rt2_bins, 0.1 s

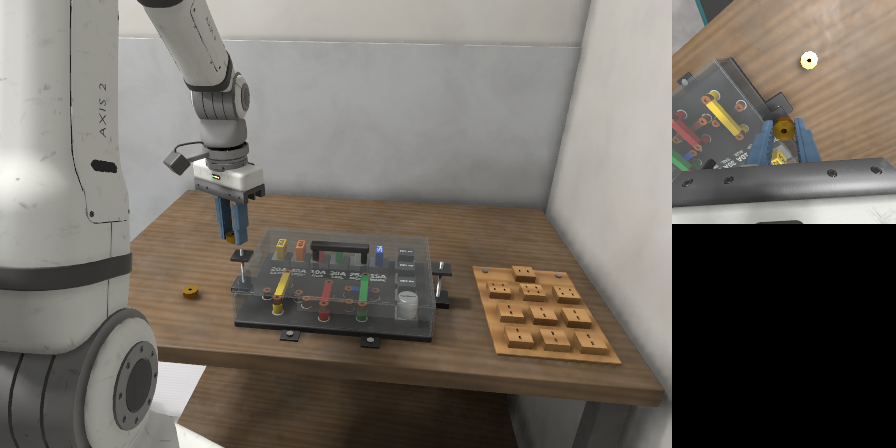R 452 159 103, 0 0 -100, 13 99 0, 24. Base. Camera -94 -317 458, 80 42 -43, 47 -88 1

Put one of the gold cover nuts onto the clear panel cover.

0 128 125 126 128 128 134 255 128 128 128
